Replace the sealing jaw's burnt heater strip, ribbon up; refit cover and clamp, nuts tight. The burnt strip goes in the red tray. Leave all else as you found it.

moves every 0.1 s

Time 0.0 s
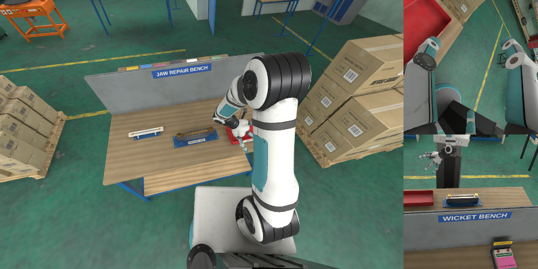C556 R569671362576565496500494400158t500410647i585472647m553573647r447573647l415472647e534545310

R501499499
B501504502
B504513509
B507526517
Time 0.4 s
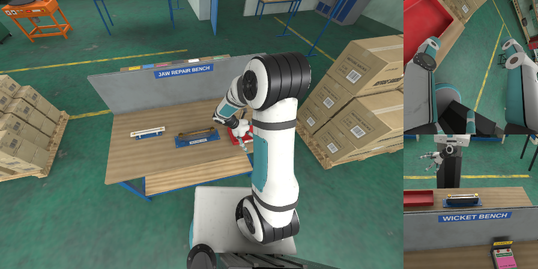C556 R568671363576565496500494400158t500410647i585472647m553573647r447573647l415472647e534545310

B510539525
B513549532
B515556537
B516561540
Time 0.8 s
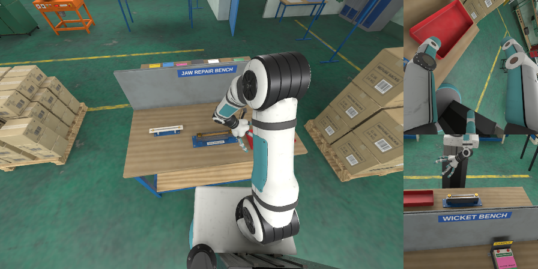C556 R568671363576565496500494400158t500410647i585472647m553573647r447573647l415472647e538545309

B516562540
B515560540
B514555537
B512548532
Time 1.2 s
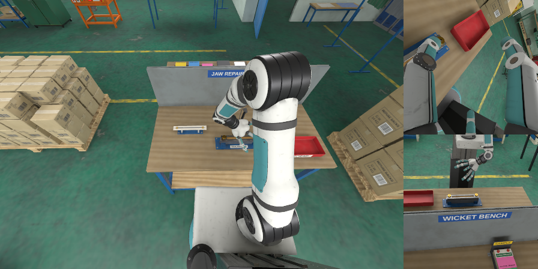C556 R569671362576565496500494400158t500410647i585472647m553573647r447573647l415472647e539545309

B510538525
B507526517
B504512508
hold
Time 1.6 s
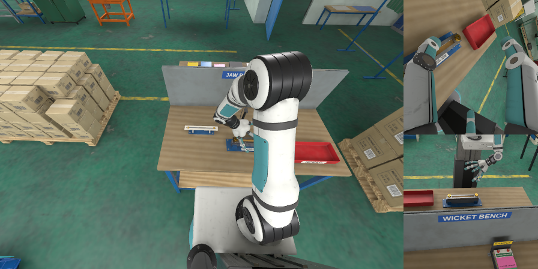C556 R570671362576565496500494400158t500410647i585472647m553573647r447573647l415472647e537545309

hold
hold
hold
hold
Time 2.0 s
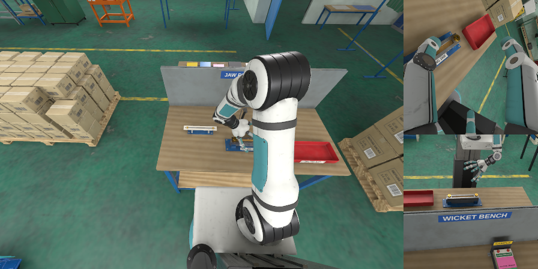C556 R569671362576565496500494400158t500410647i585472647m553573647r447573647l415472647e534545310

hold
hold
hold
R501500499506506501500t500502500i498501500m499498500r501498500l502501500
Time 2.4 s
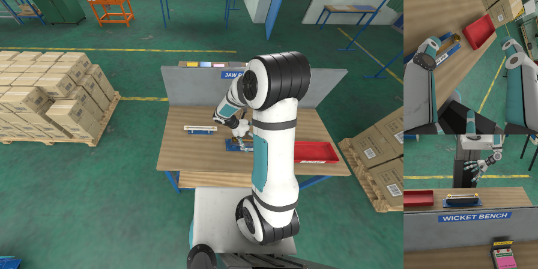C556 R569671362576565496499495400158t500410647i585472647m553573647r447573647l415472647e534545310

R500501499512512501500t500506500i494502500m497495500r503495500l506502500
R499502500520521501500t500509500i492503500m495493500r505493500l508503500
R499503500527528502500t500510500i491503500m494492500r506492500l509503500
R499504500531533502500t500509500i490503500m494492500r506492500l510503500
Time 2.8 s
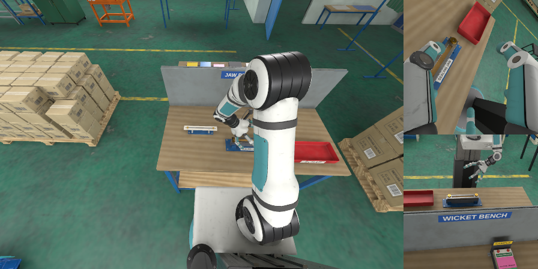C556 R568672363572569493466526410142t500421647i575476647m547564647r453564647l425476647e535545310

R499504500531535501500t500507500i490503500m494492500r506492500l510503500
R499505501531537501500t500505500i490503500m494491500r506491500l510503500
R498505502532538501500t500505500i490503500m494491500r507491500l510503500
R498504502531538500500t500506500i490503500m493491500r507491500l510503500
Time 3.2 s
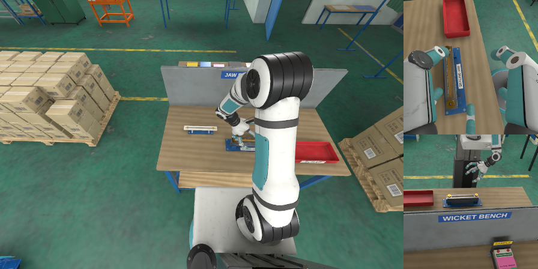C556 R566675363566575489428557460120t500429647i563479647m539553647r461553647l437479647e537546311

R498504502530539499500t500507500i490503500m493491500r507491500l510504500
R498504502529540499500t500508500i489504500m493491500r506491500l511504500
R497504502529541499500t500509500i489504500m493491500r506491500l511504500
R497504502528541499500t500509500i489504500m493491500r507491500l511503500
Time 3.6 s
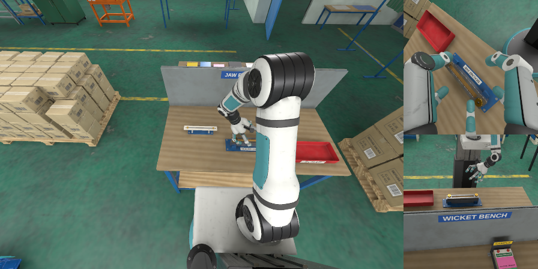C556 R565677365558580485426560532095t500439647i551484647m531543647r469543647l449484647e538546312

R498504503527541499500t500509500i489503500m493491500r507491500l511503500
R498504503526542498500t500508500i489503500m493490500r507490500l511503500
R497504503526543498500t500509500i489504500m493490500r507490500l511504500
R496504504525544498500t500510500i489504500m493490500r507490500l511504500
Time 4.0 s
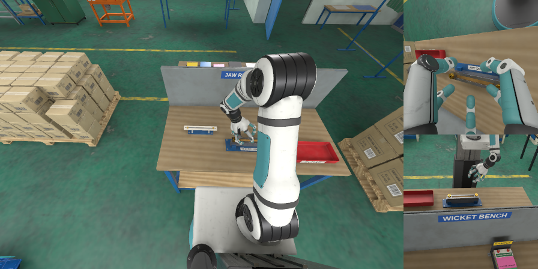C556 R563679366550585483466537586070t500450647i538488647m523532647r477532647l462488647e539547313

R497504504524545498500t500511500i489504500m493490500r507490500l511504500
R497504504523545498500t500511499i494502499m496495499r504495499l506502499
R497503505522545498500t500511499i494502499m497496499r503496499l506502499
R497502506521546498500t500511500
